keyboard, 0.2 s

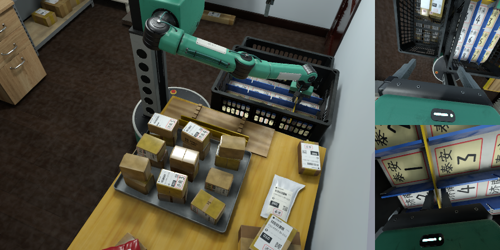R 586 1216 1101, 0 100 0, -92 0 39, 18. L 427 870 1455, 0 100 0, -39 0 -92, 110. Base. Camera 1916, 0 79 61, 100 0 0

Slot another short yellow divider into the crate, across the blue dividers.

R> a3 r26 s2
